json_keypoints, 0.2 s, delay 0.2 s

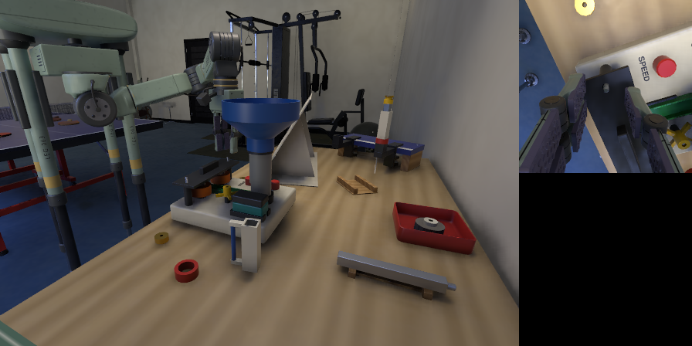R 637 198 146, 0 0 -100, 100 0 0, 36. Base. Camera 1183 -251 313, -65 68 -34, 73 69 0
{"arm": {"points": [636.6, 198.8, 265.8, 608.6, 198.2, 145.8, 664.5, 198.3, 145.7]}, "base": [0.0, 0.0, 0.000]}

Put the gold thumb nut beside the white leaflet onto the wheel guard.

{"arm": {"points": [613.3, 264.1, 231.6, 582.7, 272.8, 111.6, 643.4, 253.7, 111.6]}, "base": [0.3, 0.1, 0.000]}
